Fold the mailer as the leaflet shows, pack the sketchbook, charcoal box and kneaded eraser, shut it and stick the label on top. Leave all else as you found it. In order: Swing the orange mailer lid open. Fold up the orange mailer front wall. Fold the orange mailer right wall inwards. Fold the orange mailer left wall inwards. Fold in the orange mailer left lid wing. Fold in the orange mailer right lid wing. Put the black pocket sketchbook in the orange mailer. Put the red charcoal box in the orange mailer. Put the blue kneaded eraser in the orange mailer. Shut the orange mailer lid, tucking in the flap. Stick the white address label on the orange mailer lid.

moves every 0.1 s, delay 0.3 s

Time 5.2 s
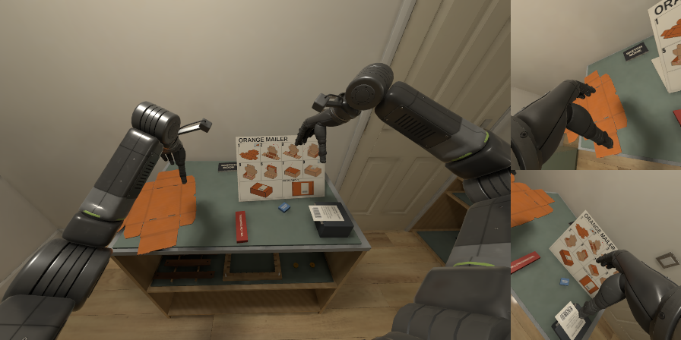C535 R544562368500600500459500591096t515488623i521606624m504606625r487607622l472604602e616545305 L442579364500600500541500409096t515512623i521394624m504394625r487393622l472396602e426575282 E476533

B542555489
B543556489
B542555488
B541555488
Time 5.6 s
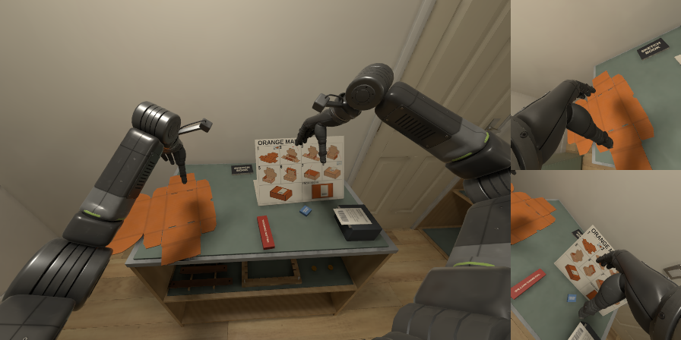C535 R544562368500600500459500591096t515488623i521606624m504606625r487607622l472604602e613545305 L442579364500600500541500409096t515512623i521394624m504394625r487393622l472396602e423575283 E476533

B540553489
B539552489
B537549490
B534546491
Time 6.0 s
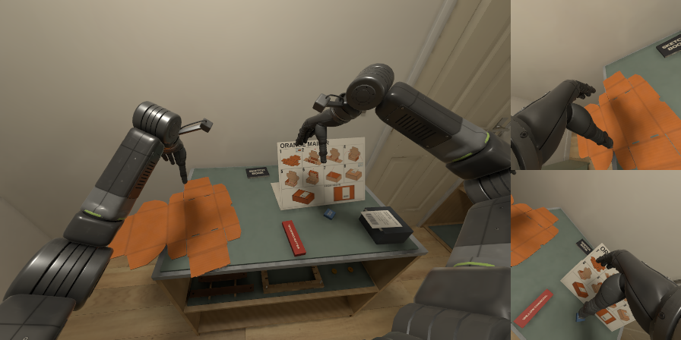C535 R545562368500600500459500591096t515488623i521606624m504606625r487607622l472604602e614545304 L443580364500600500541500409096t515512623i521394624m504394625r487393622l472396602e424575283 E476533

B531542492
B528537492
B524532493
B521527494
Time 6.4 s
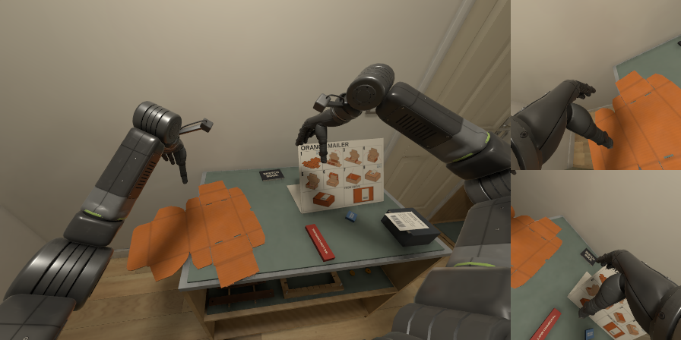C535 R545562368500600500459500591096t515488623i521606624m504606625r487607622l472604602e617545304 L443580364500600500541500409096t515512623i521394624m504394625r487393622l472396602e427575282 E476533

B516521495
B512516497
B507510498
hold
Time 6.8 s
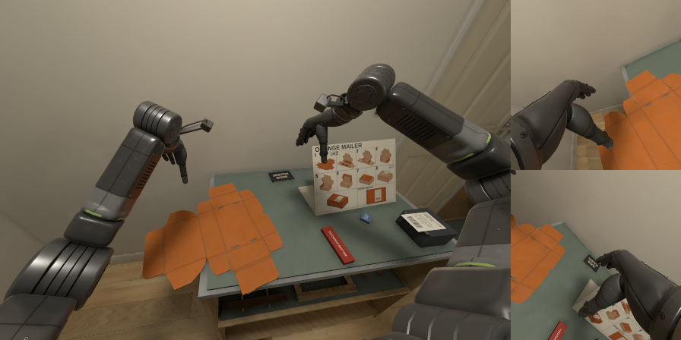C535 R545562368500600500459500591096t515488623i521606624m504606625r487607622l472604602e615545304 L443580364500600500541500409096t515512623i521394624m504394625r487393622l472396602e425575283 E476533

hold
hold
hold
hold
